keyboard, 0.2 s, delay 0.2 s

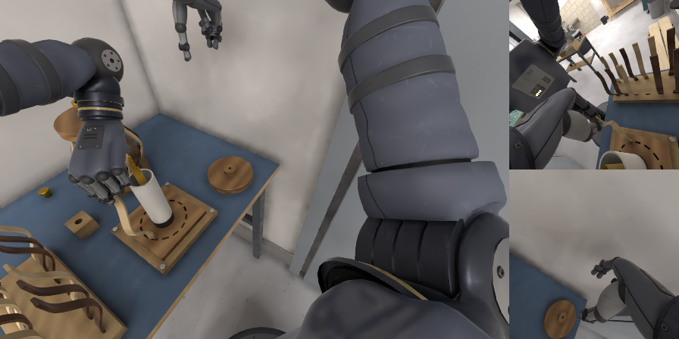R -124 186 553, 0 100 0, 53 0 85, 72, tips 15 3 125, 24 90 126, 7 90 125, -10 40 66, -21 39 59. L -258 330 238, 0 100 -8, -6 8 99, 0, tips 17 -38 124, 19 -52 126, 6 -45 63, -10 -43 56, -22 -41 51. Base. Camera 568, 0 73 68, 100 0 0

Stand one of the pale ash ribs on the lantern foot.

L> f1
